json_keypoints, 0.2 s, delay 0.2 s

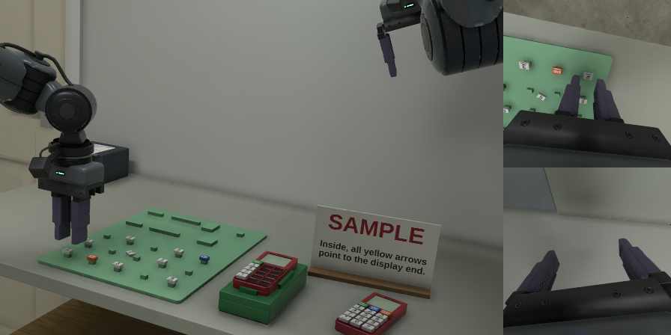R 595 -187 364, 30 -30 -91, -11 93 -34, 94. L 226 282 46, 0 0 -100, 0 100 0, 24. Base. Camera -502 -337 406, 90 38 -24, 40 -91 8
{"right": {"points": [559.0, -151.2, 472.5, 600.8, -240.2, 383.1, 588.7, -133.7, 344.3]}, "left": {"points": [225.7, 282.1, 165.7, 225.6, 303.9, 45.6, 225.4, 259.5, 45.8]}, "base": [0.0, 0.0, 0.000]}

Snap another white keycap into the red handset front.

{"right": {"points": [559.0, -151.3, 472.6, 600.8, -240.3, 383.2, 588.7, -133.8, 344.3]}, "left": {"points": [226.2, 281.4, 162.1, 226.1, 303.1, 42.0, 226.0, 258.7, 42.2]}, "base": [0.1, -0.1, 0.000]}
